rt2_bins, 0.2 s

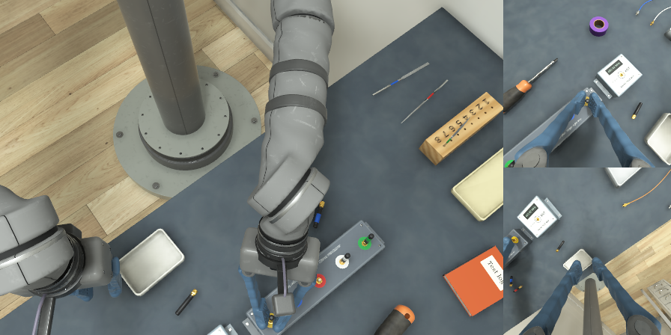R 620 -305 156, 0 0 -100, -34 -94 0, 22. L 764 -115 69, 42 -29 -86, -63 -77 -4, 6. Camera 801 -167 821, -33 18 -93, 48 88 0

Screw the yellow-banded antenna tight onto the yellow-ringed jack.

0 128 128 128 128 128 128 211 127 128 128 138 109 72 255
